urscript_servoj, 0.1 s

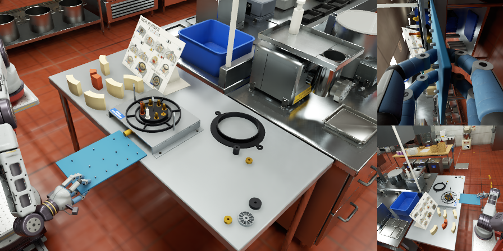R joints 106 87 52 61 105 35, 321 -604 5, 95 28 -11, -11 -3 -99, 0, tips 18 -8 145, 18 9 145, -18 9 145, -18 -8 145. Torso joints 432. Base. Camera 39 -1474 1012, 52 55 -65, 74 -67 3
servoj([1.8448, 1.5223, 0.9081, 1.0569, 1.8348, 0.6097])
rq_move(254)
set_thumb([0.018, -0.008, 0.145])
set_index([0.018, 0.009, 0.145])
set_middle([-0.018, 0.009, 0.145])
set_ring([-0.018, -0.008, 0.145])
set_torso([0.432])
set_base([0.000, 0.000, 0.0000])

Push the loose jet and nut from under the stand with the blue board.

servoj([1.8300, 1.5096, 0.9294, 1.0600, 1.8271, 0.6035])
rq_move(255)
set_thumb([0.018, 0.030, 0.115])
set_index([0.018, -0.043, 0.091])
set_middle([-0.018, -0.045, 0.086])
set_ring([-0.018, 0.045, 0.091])
set_base([0.000, 0.000, 0.0001])
